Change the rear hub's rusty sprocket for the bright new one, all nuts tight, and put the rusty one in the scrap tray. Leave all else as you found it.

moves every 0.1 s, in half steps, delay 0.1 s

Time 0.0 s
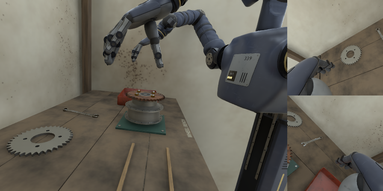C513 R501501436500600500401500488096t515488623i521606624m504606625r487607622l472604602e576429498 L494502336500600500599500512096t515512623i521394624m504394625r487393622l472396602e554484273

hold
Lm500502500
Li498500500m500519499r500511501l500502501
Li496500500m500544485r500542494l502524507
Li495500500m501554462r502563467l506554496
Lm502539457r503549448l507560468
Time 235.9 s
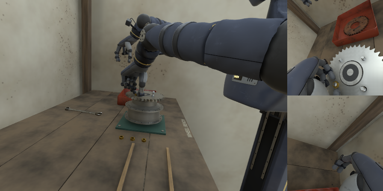C513 R470502459500600500414500551061t515509624i524584625m506585625r490540566l479539559e552453501 L494534380500600500550500414012t517472607i518434608m506456573r490461563l478460558e546495291

L501496498r500500502
L501490498r500499502l501501502
L504480493500498500500
L508472484500494500500
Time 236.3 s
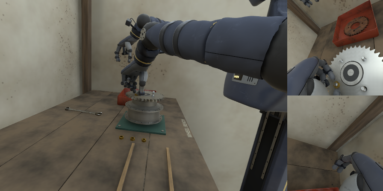C513 R470502459500600500414500551061t515509624i524584625m506585625r490540566l479539559e552453501 L495531379500600500552500414012t517472607i518434608m506456574r490460566l479461560e546494291

L516472461500488500500
L527480439500482500500
L531496425500480500500
L529516420500480500500
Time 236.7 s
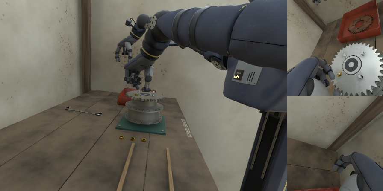C513 R470502459500600500414500551061t515509624i524584625m506585625r490540566l479539559e552453501 L500528366499600500562501422012t517472607i518434608m506456574r490460566l479461560e554493280

L523540431500484500500
L514562445498490499500e545522462
L506576458e536526472
L502582466e529530480
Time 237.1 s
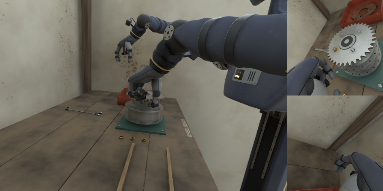C513 R470502459500600500414500551061t515509624i524584625m506585625r490540566l479539559e552453501 L503540355500600500567500426012t517472607i518434608m506456574r490460566l479461560e564497271

L500570474e521528487
L500546482e516518490
L500524490e508510496
Le501500498
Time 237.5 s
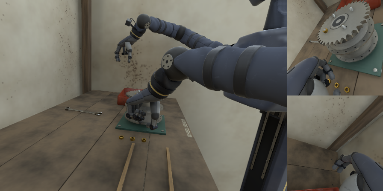C513 R470502459500600500414500551061t515509624i524584625m506585625r490540566l479539559e552453501 L503551351500600500567500426012t517472607i518434608m506456574r490460566l479461560e568502269

hold
hold
L500500500
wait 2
L500500503
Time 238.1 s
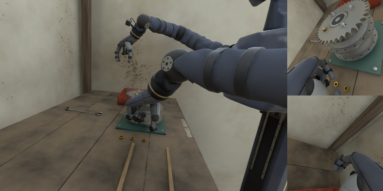C513 R470502459500600500414500551061t515509624i524584625m506585625r490540566l479539559e552453501 L503551351500600499567500426012t517472607i518434608m506456574r490460566l479461560e567502269

hold
hold
L500510500500502500500
L503522500500504500500
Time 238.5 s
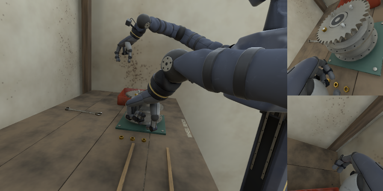C513 R470502459500600500414500551061t515509624i524584625m506585625r490540566l479539559e552453501 L503552351500600499567500426012t517472607i518434608m506456574r490460566l479461560e567502269

L503536500500508500500
L503544500500508500500
L503542500502506501500
L502532501502504501500
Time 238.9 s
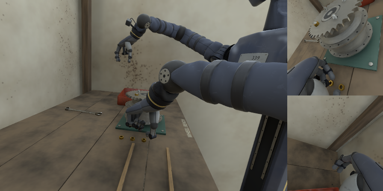C513 R470502459500600500414500551061t515509624i524584625m506585625r490540566l479539559e552453501 L504560351500600500563500422012t517472607i518434608m506456574r490460566l479461560e568506270

L500522500500502500500
L500512500
hold
hold
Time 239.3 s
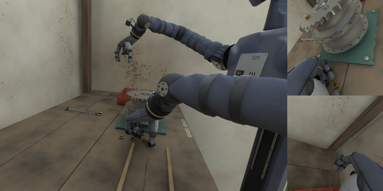C513 R470502459500600500414500551061t515509624i524584625m506585625r490540566l479539559e552453501 L504563351500600500562500422012t517472607i518434608m506456574r490460566l479461560e568507270

Lt500495499i500505500
hold
Lt500496500i500505500
Li500504500
Lt500499500i500504500
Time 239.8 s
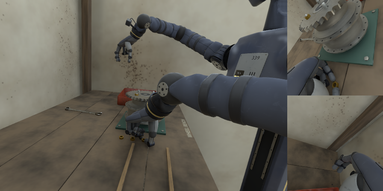C513 R470502459500600500414500551061t515509624i524584625m506585625r490540566l479539559e552453501 L504563351500600500562500422005t517468606i518439607m506457574r490460566l479461560e568507270

Lt500498500i500504501
Lt500497500i500504501
Lt500500499i500501500
L501504498t501498498i501502498m500500499r500500498l500500498
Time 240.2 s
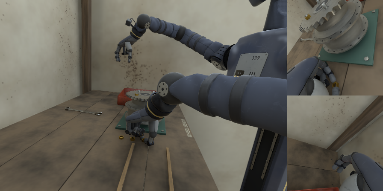C513 R470502459500600500414500551061t515509624i524584625m506585625r490540566l479539559e552453501 L504563351500600500562500422002t517467607i518442608m506457574r490460566l479461560e568507270

Lt501497497i501503497m500500497r500500497
L500500500l501500497
L500494500t500496499i500504499m500500497r500500497
L500478500m500500497r500500497l501500498
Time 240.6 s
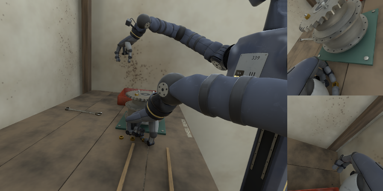C513 R470502459500600500414500551061t515509624i524584625m506585625r490540566l479539559e552453501 L504563351500600500562500422002t518466605i519442607m506456571r490460563l479460557e568507270

L500456500m500500497r500500497l500500498
L500434503i501505498m500500497r500500497l500500498
L501416506
L500406513500498500500m500500497r500499497l500500498e483454504
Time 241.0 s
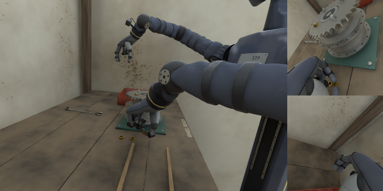C513 R470502459500600500414500551061t515509624i524584625m506585625r490540566l479539559e552453501 L504552351500600500562500422002t517466606i518442608m506456567r491460560l479460555e567502269

L500406526500494500500
L501414543500492500500t501495498m500500497l500499498
L504428555500492500500m500499498r499499499
L508450569
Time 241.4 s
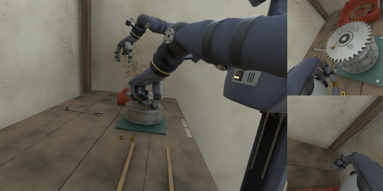C513 R470502459500600500414500551061t515509624i524584625m506585625r490540566l479539559e553453501 L504531360499600500566500425002t518466606i519442608m506456564r490459557l479460552e561493273

L514474584498498499500
L518488592500498500500m500499499r500499499l500499499
L519496596
L520500592e453490567
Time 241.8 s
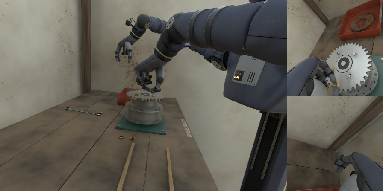C513 R470502459500600500414500551061t515509624i524584625m506585625r490540566l479539559e553453501 L507527377500600500567500426003t518466606i519442608m506455563r490458556l478459551e549491286

L518504582e460490561
L513504563
L511506537
L504504517
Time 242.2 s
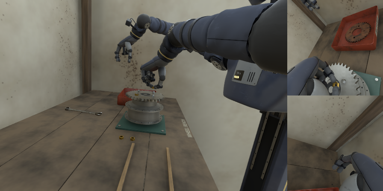C513 R470502459500600500414500551061t515509624i524584625m506585625r490540566l479539559e552453501 L510528393499600500567500426003t518466606i519442608m506455562r490458556l478458551e543490297

hold
hold
L500500500
hold
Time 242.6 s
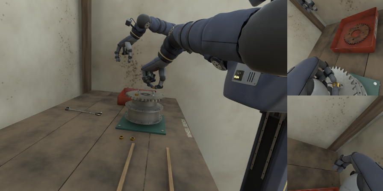C513 R470502459500600500414500551061t515509624i524584625m506585625r490540566l479539559e552453501 L511529394499600500567500426003t518466606i519442608m506455562r490458556l478458551e542490297

L500504500
L500510500
L500512500
L500512500
L500510500
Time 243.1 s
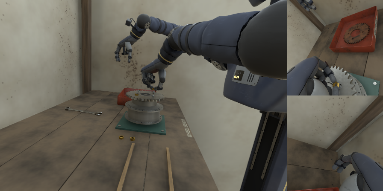C513 R470502459500600500414500551061t515509624i524584625m506585625r490540566l479539559e552453501 L511531394499600500567500426003t518466606i519442608m506455562r490458556l478458551e543492297

L498506499
hold
L500502500
L500502503
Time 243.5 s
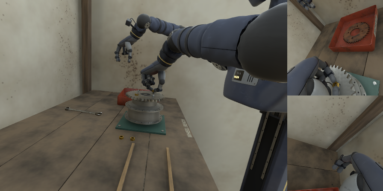C513 R470502459500600500414500551061t515509624i524584625m506585625r490540566l479539559e552453501 L510532394499600500567500426003t518466606i519442608m506455562r490458556l478458551e543492297

L503502503
L503502500t500496498i501505497r500499499
L503502497
L501502498
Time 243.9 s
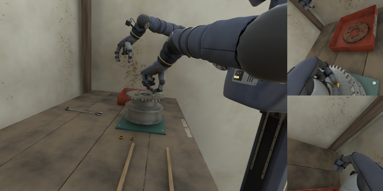C513 R470502459500600500414500551061t515509624i524584625m506585625r490540566l479539559e552453501 L511532394499600500567500426003t518466606i519442608m506455562r490457556l478458551e543493297

L500504500
L500504500
hold
hold
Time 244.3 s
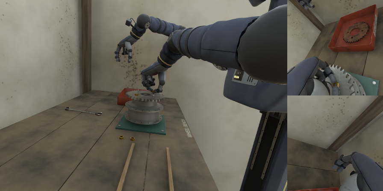C513 R470502459500600500414500551061t515509624i524584625m506585625r490540566l479539559e552453501 L511533394499600500567500426003t518466606i519442608m506455562r490457555l478458551e543493297

Lt500497499i501504498
Lt500499500i500501500
Lt500501500i500499500
Lt500502500i500498500
Lt500504501i500496500
hold
Lt500501500i499497500m500500501r500500501l500500501
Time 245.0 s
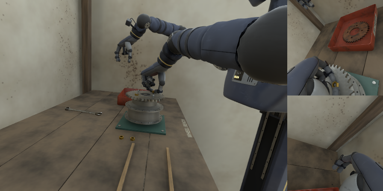C513 R470502459500600500414500551061t515509624i524584625m506585625r490540566l479539559e552453501 L511533394499600500567500426007t518469606i519439608m506455562r490457555l478458551e543493297

Lm500501505r500501504l500502504
L501500498m500501506r500503505l500501503
L507504488505500504500m500500506r500502506l501502505
L517506480508500506500m500500506r500501503l500500503
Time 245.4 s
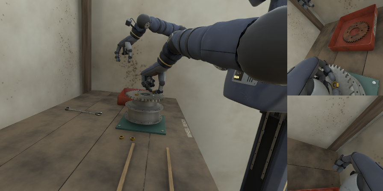C513 R470502459500600500414500551061t515509624i524584625m506585625r490540566l479539559e552453501 L511533394499600500567501426008t518469606i518437608m506456568r490459560l478460554e544494295

L525504495506500505500m500501505r500500502l500500503
L526502516r500500502l500500502
L498502524i501507498
L462500518r500500502
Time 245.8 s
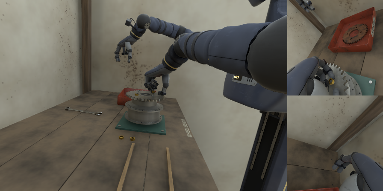C513 R470502459500600500414500551061t515509624i524584625m506585625r490540566l479539559e552453501 L514534395496600504567505426008t518470606i518436608m506457573r490460564l478460558e544495296

L452500499i500501499l501500501
L465500479i500499500r500500501
L497502472t496496499
L532504480t496496499e515498476
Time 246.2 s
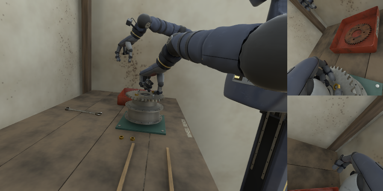C513 R470502459500600500414500551061t515509624i524584625m506585625r490540566l479539559e553453501 L508534393496600504567505426008t518470606i518437607m506457573r490460565l479461559e544496294

L546500501t499499500m500500501r500500501e505492491
L536500522
L504502529i501505498
L464500519i501502499
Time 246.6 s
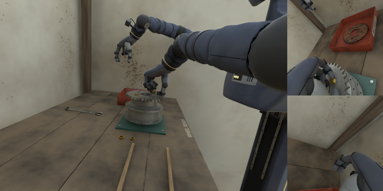C513 R470502459500600500414500551061t515509624i524584625m506585625r490540566l479539559e552453501 L515534395496600504567505426008t517469606i518435608m506457574r490460566l479460559e544495296

L452500499i500501500
L465500479
L496502471
L531504479t497496498
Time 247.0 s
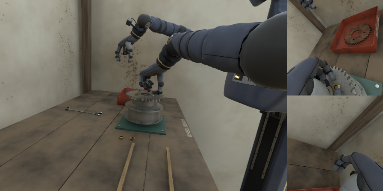C513 R471502459500600500414500551061t515509624i524584625m506585625r490540566l479539559e553453501 L508534393496600504567506426009t518471607i518436608m506457574r490460566l479460559e544495294

L546502501t500499499
L536500522
L504502529i501505499
L465500520i501505499
